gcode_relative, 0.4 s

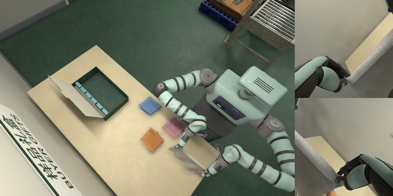R 475 -71 234, 17 0 -99, 99 0 17, 0, tips 16 35 104, 20 47 106, 4 45 104. L 472 130 232, 17 0 -98, -98 0 -17, 0, tips 8 -41 101, 18 -46 105, 4 -46 104. Base. Camera 766 -162 1257, -34 -23 -91, -69 72 7

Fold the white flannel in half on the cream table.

G4 P0
